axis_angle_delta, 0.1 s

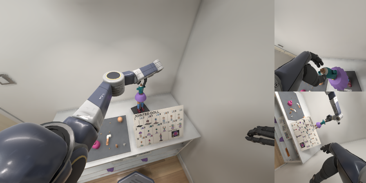R 359 -364 494, 30 -17 -94, 51 86 0, 96, tips 15 -12 123, 21 106 124, 4 106 125, -13 107 122, -28 104 102. L 691 220 375, -1 5 -100, -26 -96 -4, 30, tips 15 -24 125, 24 -68 125, 7 -69 125, -10 -41 61, -22 -40 56. Base. Camera 112 29 850, 68 27 -68, 36 -93 0

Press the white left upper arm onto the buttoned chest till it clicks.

right position: -0.1 0.0 0.0; rotation: -0.88 -0.48 -0.03 0.1
left position: -0.4 0.4 0.1; rotation: -0.25 -0.61 -0.75 1.0; gripper: 3.0; thumb: 0.0 -0.1 0.0; index: -0.1 -0.1 0.0; middle: -0.1 0.0 0.0; ring: 0.0 0.0 0.2; little: 0.0 0.0 0.2
base: 0.0 0.0 0.0
